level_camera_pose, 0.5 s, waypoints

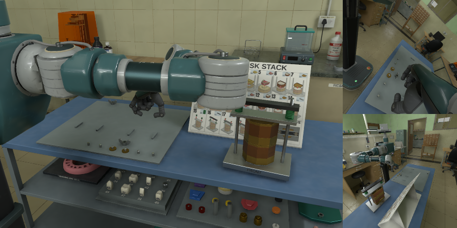R -84 401 858, 0 100 -1, -95 0 31, 24, tips 17 19 106, 17 74 108, 6 44 75, -10 40 66, -22 39 59. Base. Camera 1397, -1 41 91, 100 2 0
R479600465500600499405500531024t500500500i500500500m500500500r500500500l500500500 B500500500

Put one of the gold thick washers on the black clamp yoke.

R458621469500600499400500491024i499500500m501500500
